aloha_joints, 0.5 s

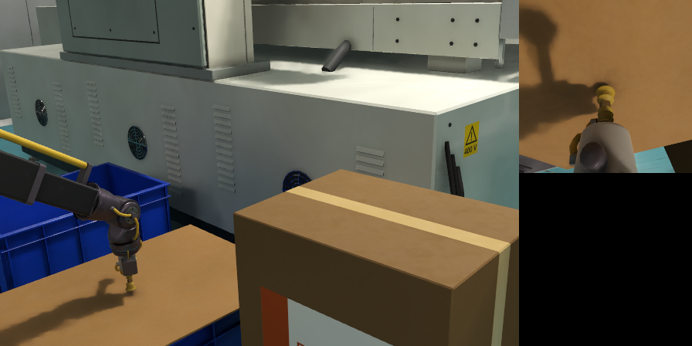R joints -10 57 124 124 0 -57 121, 651 108 318, 0 0 -100, 93 -36 0, 0. Torso joints 408. Camera 81 -1019 988, 63 71 -31, 74 -67 -5
[-0.177, 0.995, 0.124, 0.124, 0.001, -1.000, 2.114, 0.00, 0.408]

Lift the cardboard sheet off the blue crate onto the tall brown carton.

[-0.177, 0.978, 0.129, 0.129, 0.001, -0.983, 2.114, 0.00, 0.408]
